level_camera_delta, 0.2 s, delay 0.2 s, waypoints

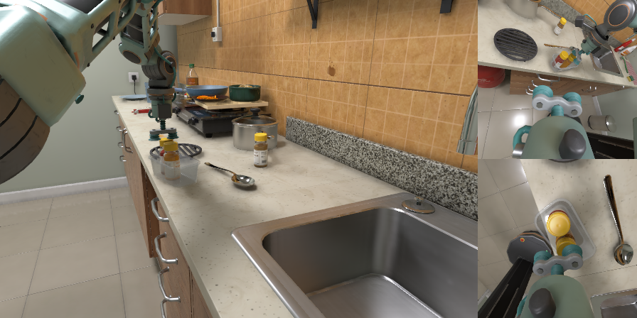R -202 214 857, -1 100 -2, 93 2 37, 40. L -459 115 940, 80 59 -11, 10 -32 -94, 40. Camera 334, 0 30 95, 100 0 0

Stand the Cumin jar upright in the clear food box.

R580460530509486495500 L500499499
